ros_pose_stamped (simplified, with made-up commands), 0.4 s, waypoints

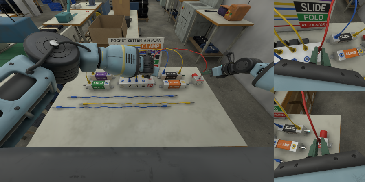R 661 -459 911, 63 23 -74, 34 -94 0, 12. L 656 -91 912, 63 -24 -74, -34 -94 1, 12. Base. Head 0 52. Camera 176 0 1332, 61 0 -79, 0 -100 0
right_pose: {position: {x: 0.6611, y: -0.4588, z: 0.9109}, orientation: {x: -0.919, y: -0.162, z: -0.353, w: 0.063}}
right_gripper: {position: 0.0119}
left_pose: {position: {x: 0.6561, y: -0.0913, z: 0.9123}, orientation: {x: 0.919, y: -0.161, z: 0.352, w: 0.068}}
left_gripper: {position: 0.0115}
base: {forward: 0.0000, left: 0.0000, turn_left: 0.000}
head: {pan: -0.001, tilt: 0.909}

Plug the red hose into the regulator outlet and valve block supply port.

right_pose: {position: {x: 0.6619, y: -0.4601, z: 0.8953}, orientation: {x: -0.918, y: -0.162, z: -0.357, w: 0.063}}
right_gripper: {position: 0.0000}
left_pose: {position: {x: 0.6566, y: -0.0909, z: 0.8961}, orientation: {x: 0.919, y: -0.161, z: 0.353, w: 0.068}}
left_gripper: {position: 0.0004}
base: {forward: -0.0001, left: 0.0000, turn_left: 0.000}
